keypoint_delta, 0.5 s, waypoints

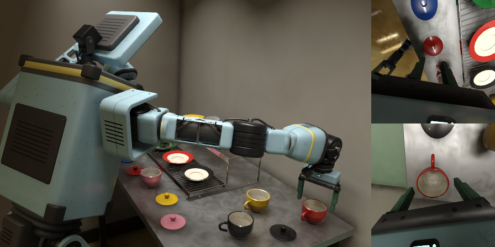R 461 587 951, 0 100 -1, -75 0 66, 100. L -198 523 1265, 1 100 -1, 100 -1 -3, 40. Base. Camera 666, 1 32 95, 100 -3 0

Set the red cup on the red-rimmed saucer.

R500531500466501529534500470 B500500500
